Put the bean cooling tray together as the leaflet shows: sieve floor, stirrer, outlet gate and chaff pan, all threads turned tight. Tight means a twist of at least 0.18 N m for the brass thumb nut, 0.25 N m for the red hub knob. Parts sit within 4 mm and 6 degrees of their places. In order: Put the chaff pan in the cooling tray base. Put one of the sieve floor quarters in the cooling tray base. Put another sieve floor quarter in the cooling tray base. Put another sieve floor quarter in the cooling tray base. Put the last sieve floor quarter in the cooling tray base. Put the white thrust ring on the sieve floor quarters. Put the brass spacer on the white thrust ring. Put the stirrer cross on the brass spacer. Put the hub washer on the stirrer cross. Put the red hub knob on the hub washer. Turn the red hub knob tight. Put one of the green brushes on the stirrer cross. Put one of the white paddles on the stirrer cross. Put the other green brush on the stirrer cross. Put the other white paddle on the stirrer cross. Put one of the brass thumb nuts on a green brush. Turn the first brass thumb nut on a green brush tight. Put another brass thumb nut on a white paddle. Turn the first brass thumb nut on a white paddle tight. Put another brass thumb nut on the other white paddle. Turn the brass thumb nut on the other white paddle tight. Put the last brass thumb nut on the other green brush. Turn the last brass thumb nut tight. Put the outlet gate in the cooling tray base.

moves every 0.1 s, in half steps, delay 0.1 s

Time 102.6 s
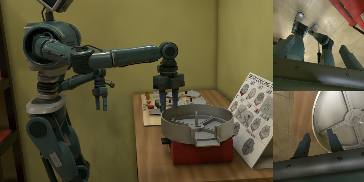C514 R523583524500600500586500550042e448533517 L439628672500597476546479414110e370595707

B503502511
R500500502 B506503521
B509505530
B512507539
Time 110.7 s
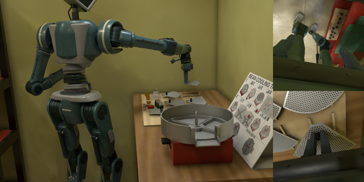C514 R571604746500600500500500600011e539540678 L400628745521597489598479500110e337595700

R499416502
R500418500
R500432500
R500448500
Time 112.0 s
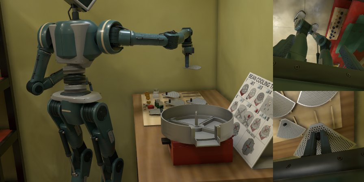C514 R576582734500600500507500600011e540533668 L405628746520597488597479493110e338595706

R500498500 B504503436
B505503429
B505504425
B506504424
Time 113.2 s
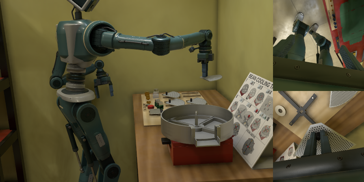C514 R584582659500600500551500586011e523533615 L437627746512597480584479450110e360595740

hold
hold
hold
R495498486500514500500
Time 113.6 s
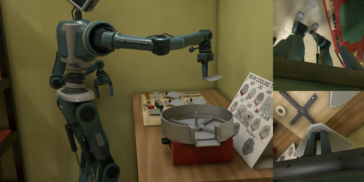C514 R584582659500600500551500586011e523533616 L437628746513597480584479450110e360595740

R491498471500530500500
R485498451500550500500
R480498438500566498500
R476498424500580498500
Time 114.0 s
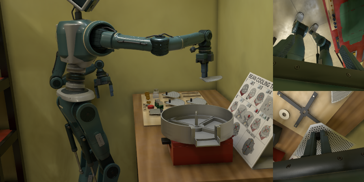C514 R582582652500600500572500569011e520532607 L437628746513597480584479450110e360595740

R473498414500588500500
R473496412500592500500
R473496412500594500500
R473498412500594500500
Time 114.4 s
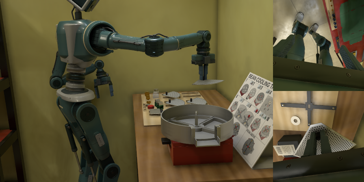C514 R577581634500600500599500512011e511531593 L437628746513597480584479450110e360595740

R473498412500592500500
R473496410498592500500
R471496413498592500500
R471498413500594500500
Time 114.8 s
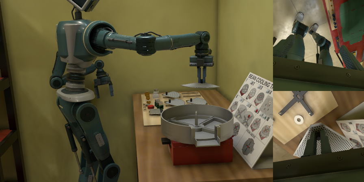C514 R570581613500600500580500440011e501527583 L437628746513597480584479450110e360595740

R471498413500594500500
R473498410498594500500
R473496412498592500500
R471498413498592500500
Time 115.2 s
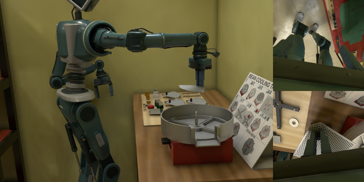C514 R565581597500600500532500405011e492521575 L437628746513597480584479450110e360595740

R471496411500594500500
R473496410500594500500e466484481
R473496412500592500500e466490483
R473498414500592500500
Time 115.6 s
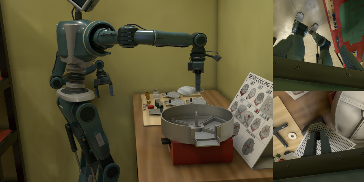C514 R559580576500600501458500409011e484518571 L437627746513597480584479450110e360595740

R471498413498594500500
R471500413498594500500
R473502414500590500500
R476512418500584500500
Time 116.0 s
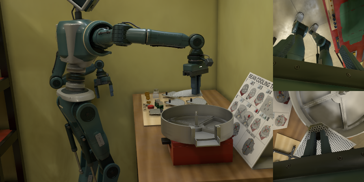C514 R554581560500600500414500449011e480515570 L437628746513597480584479450110e359595740

R477524428500576500500
R483534449500554500500
R491538471500530500500
R497526490498512500500
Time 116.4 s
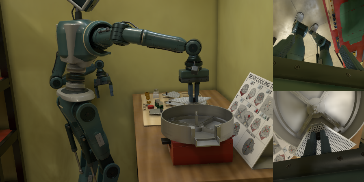C514 R550588546500600501400500496011e480515570 L437627746513597480584479450110e359595740

hold
hold
hold
R504504502502498500500
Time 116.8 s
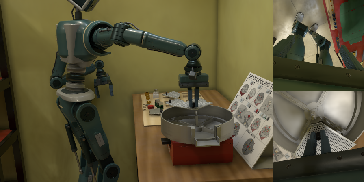C514 R549589546500600500400500498011e480515570 L437628746513597480584479450110e359595740

R506512501
R504518502
R502522502
R500530502502500500500
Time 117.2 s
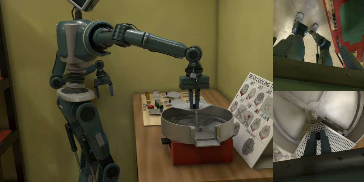C514 R550592546500600501400500497011e482517570 L437628746513597480584479450110e359595740

R500538502
R500540502
R500534502
R498526504
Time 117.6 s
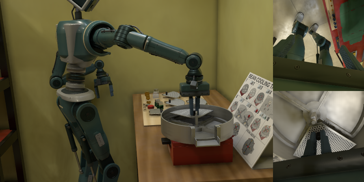C514 R551601547500600501400500497011e485519572 L437628746513597480584479450110e359595740

R498520502
R500514502
R500512500
hold
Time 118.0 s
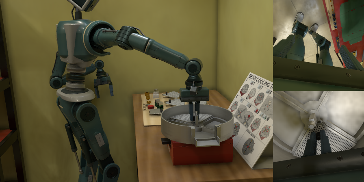C514 R550604547500600501400500497011e486520572 L437628746513597480584479450110e359595740

R500502502
hold
hold
R500502500500500500512
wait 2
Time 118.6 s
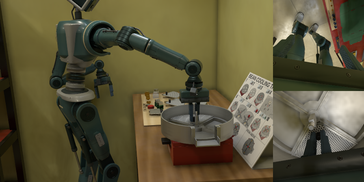C514 R550605547500600501400500497022e486520572 L437628746513597480584479450110e359595740

hold
hold
hold
R500478500
R500456502e483494490
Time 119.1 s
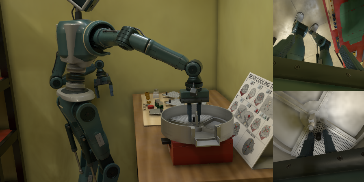C514 R550602547500600501400500497023e486519572 L437628746513597480584479450110e359595740

R500432502
R503420508500498500503
R506430542
R513450583500496500500
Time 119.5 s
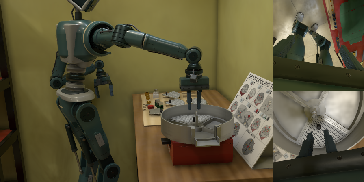C514 R551587553500600501400500496026e480516570 L437627746513597480584479450110e360595740

R517480609
R520504619500496500500
R521518623
R521520623500496500504
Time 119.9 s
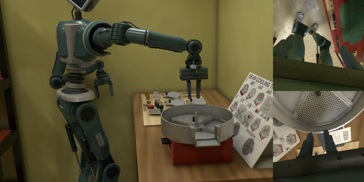C514 R555587575500600501400500494026e481515570 L437628746513597480584479450110e360595740

R521520625
R519520625500496500505
R519522623
R521522623500496500500
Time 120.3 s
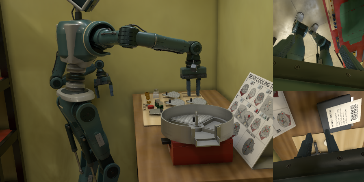C514 R559591601500600500400500491031e490520574 L437628746513597480584479450110e360595740

R520520621
R521518623502496500503
R519520623e559540550
R519520623500496500500e560534558
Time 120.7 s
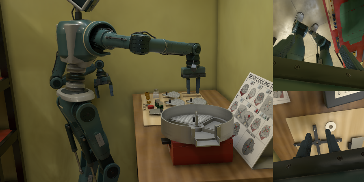C514 R563596626500600501401500489034e502529583 L437627746513597480584479450110e360595740

R519520623
R520520621500496500500
R519520623500496500500
R521520623500496500504
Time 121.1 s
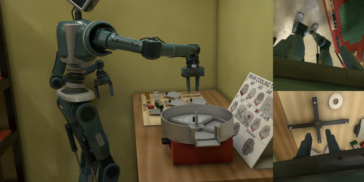C514 R567600656500600500401500486035e514536599 L437627746513597480584479450110e360595740

R521520623
R518520621500498498500
R518520621500496498500
R518522615500496498503
